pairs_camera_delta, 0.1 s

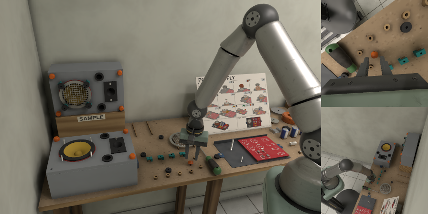R 131 208 1003, -4 89 45, -98 -12 16, 29. Base. Camera 670, 4 -89 -45

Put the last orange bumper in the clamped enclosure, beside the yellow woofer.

position x=+0 y=+7 z=+4 rotation rx=+0.1 ry=-3.1 rz=-1.6 | base forward=+0 left=+0 turn_left=+0.0
